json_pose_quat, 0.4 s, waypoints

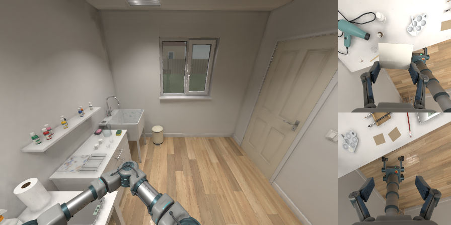R 450 -43 343, 0 0 -100, 0 -100 0, 96. L 427 420 341, 0 0 -100, 1 -100 0, 71. Base. Head -67 26. Camera 30 -84 1024, 35 -83 -44, -92 -39 0
{"right": {"position": [0.450, -0.043, 0.343], "rotation": [0.000, 1.000, 0.000, -0.001], "gripper": 0.096}, "left": {"position": [0.427, 0.420, 0.341], "rotation": [0.001, 1.000, 0.003, -0.002], "gripper": 0.071}, "base": [0.000, 0.000, 0.000], "head": [-1.167, 0.449]}

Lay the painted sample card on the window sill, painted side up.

{"right": {"position": [0.450, -0.040, 0.343]}, "left": {"position": [0.427, 0.422, 0.340], "rotation": [0.002, 1.000, 0.003, -0.002], "gripper": 0.063}, "base": [0.001, -0.008, -0.012], "head": [-1.165, 0.450]}
